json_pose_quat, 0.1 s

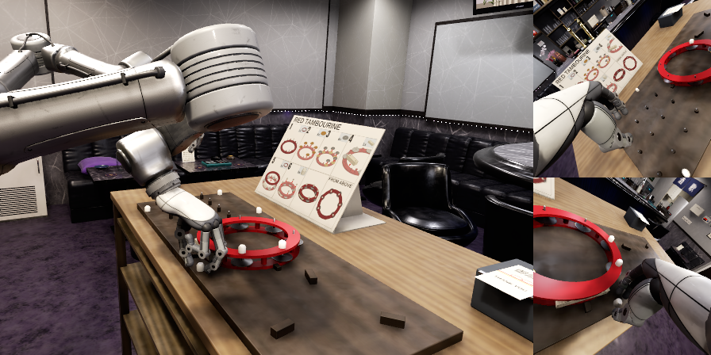R 490 -118 37, 0 0 -100, 70 -71 0, 27, tips 15 29 135, 26 72 135, 6 72 135, -11 44 71. L 560 277 192, 0 0 -100, -94 35 0, 36, tips 14 -25 134, 26 -77 136, 7 -76 135, -11 -43 71. Camera 283 -794 376, 44 87 -24, 89 -45 3
{"right": {"position": [0.490, -0.118, 0.037], "rotation": [0.000, 0.924, 0.381, 0.001], "gripper": 0.027, "thumb": [0.015, 0.029, 0.135], "index": [0.026, 0.072, 0.135], "middle": [0.006, 0.072, 0.135], "ring": [-0.011, 0.044, 0.071]}, "left": {"position": [0.560, 0.277, 0.192], "rotation": [0.002, -0.572, 0.820, 0.001], "gripper": 0.036, "thumb": [0.014, -0.025, 0.134], "index": [0.026, -0.077, 0.136], "middle": [0.007, -0.076, 0.135], "ring": [-0.011, -0.043, 0.071]}}

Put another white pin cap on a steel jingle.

{"right": {"position": [0.490, -0.118, 0.034]}, "left": {"thumb": [0.014, -0.024, 0.134]}}
